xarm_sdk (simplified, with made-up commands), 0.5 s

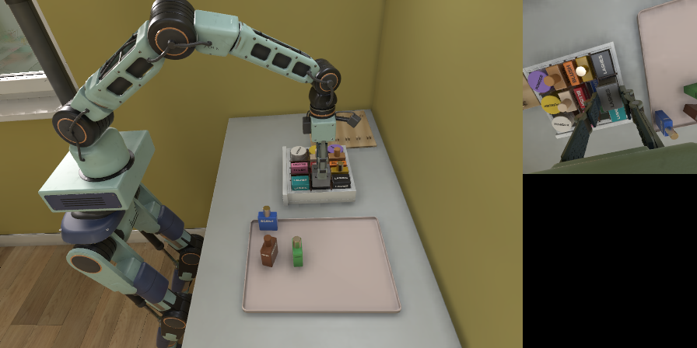R 625 50 936, 0 0 -100, 0 -100 0, 39. Base. Camera 548 -723 1589, -10 75 -65, 99 4 -10
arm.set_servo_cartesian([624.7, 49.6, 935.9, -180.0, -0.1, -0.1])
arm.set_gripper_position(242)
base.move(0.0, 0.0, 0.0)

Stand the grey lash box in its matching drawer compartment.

arm.set_servo_cartesian([624.5, 49.5, 897.5, -179.9, -0.2, -0.2])
arm.set_gripper_position(225)
base.move(-0.1, 0.0, 0.0)
